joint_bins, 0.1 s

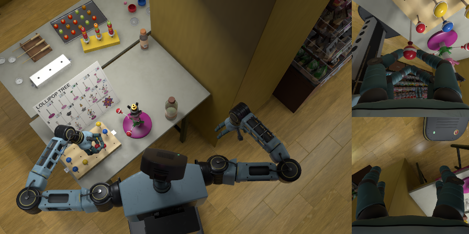R joints 70 114 -63 139 102 -89 -63, 276 -385 243, 0 0 -100, 0 100 0, 112, tips 19 -66 131, 19 66 131, -19 66 131, -19 -66 131. L joints 78 85 -83 122 -64 74 15, 357 236 200, -11 -51 -85, 96 -28 4, 19, tips 18 16 129, 19 -19 131, -19 -4 125, -19 6 126. Torso joints 638. Base. Camera -233 55 1897, 36 -11 -93, -24 -97 3

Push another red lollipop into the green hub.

128 128 128 128 128 128 128 255 128 128 128 128 128 128 128 128 128 128 128 128 145 104 118 135 111 129 160 10 128 128 128 128 128 128 128 128 128 128 128 128 128 128 128 128
